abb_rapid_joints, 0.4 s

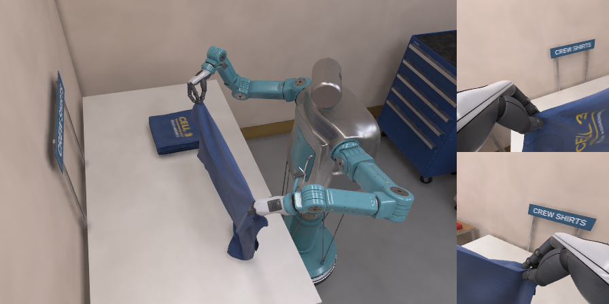R joints 73 35 -13 95 66 -97 36, 560 -230 1250, 6 54 -84, 99 9 13, 0, tips 14 34 125, 25 45 124, 4 50 125. L joints 1 108 19 97 125 -48 22, 500 384 1250, 16 -52 -84, -99 -8 -14, 0, tips 14 -35 125, 20 -49 125, 4 -49 125. Torso joints 332. Base. Camera 825 1092 2258, -21 -68 -70, -96 26 4
T_ROB_R: MoveAbsJ [73.1,34.6,-13.2,94.6,66.4,-96.7,36.4], vmax, fine, tool0;
T_ROB_R: g_MoveTo 0.0;
T_ROB_R: Set_thumb [13.6,34.4,125.2];
T_ROB_R: Set_index [25.1,45.1,123.9];
T_ROB_R: Set_middle [3.7,49.8,125.2];
T_ROB_L: MoveAbsJ [1.1,108.4,18.9,97.3,125.3,-48.2,21.9], vmax, fine, tool0;
T_ROB_L: g_MoveTo 0.0;
T_ROB_L: Set_thumb [13.6,-34.5,125.3];
T_ROB_L: Set_index [19.5,-49.1,125.1];
T_ROB_L: Set_middle [3.5,-49.1,125.5];
Set_torso [331.7];
Set_base [0.0,0.0,0.0];

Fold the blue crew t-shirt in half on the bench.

T_ROB_R: MoveAbsJ [82.8,30.4,-16.9,81.6,63.2,-94.2,31.1], vmax, fine, tool0;
T_ROB_R: Set_thumb [17.1,57.6,116.7];
T_ROB_R: Set_index [20.0,36.0,119.8];
T_ROB_R: Set_middle [4.7,43.9,122.3];
T_ROB_L: MoveAbsJ [-11.7,116.7,28.9,85.1,135.4,-47.1,14.5], vmax, fine, tool0;
T_ROB_L: Set_thumb [17.5,-58.3,117.0];
T_ROB_L: Set_index [19.7,-35.2,119.5];
T_ROB_L: Set_middle [4.5,-42.1,121.8];
